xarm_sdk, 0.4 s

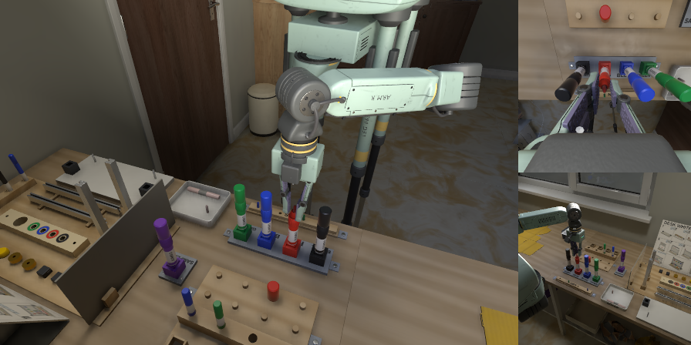R 609 151 905, 0 0 -100, 21 -98 0, 18. Base. Camera 1020 357 1355, -64 -46 -62, -57 82 -2
arm.set_servo_cartesian([609.3, 150.6, 904.9, 179.9, 0.1, 12.1])
arm.set_gripper_position(128)
base.move(0.0, 0.0, 0.0)

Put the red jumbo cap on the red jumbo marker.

arm.set_servo_cartesian([625.3, 154.4, 922.9, 180.0, 0.0, 12.1])
arm.set_gripper_position(262)
